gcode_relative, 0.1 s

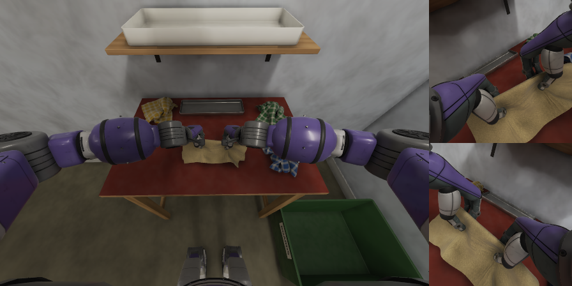R 447 -50 64, -3 18 -98, 99 15 0, 1, tips 16 36 123, 21 52 124, 4 51 124, -12 49 122. L 447 57 65, -2 -18 -98, -99 15 0, 0, tips 16 -41 122, 21 -55 124, 4 -55 124, -12 -56 121. Base. Head 0 54. Camera 98 0 568, 58 0 -81, 0 -100 0

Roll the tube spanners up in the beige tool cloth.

T1 G91 G1 X-0.2 Y0.1 Z1.3 A0.0 B0.0 C0.0 S1.1
T1 M100 (thumb) 0.4 -1.1 1.1
T1 M100 (middle) 0.0 0.9 1.9
T2 G91 G1 X0.1 Y0.4 Z2.3
T2 M100 (thumb) -0.5 1.6 0.7
T2 M100 (index) 0.2 -0.9 0.8
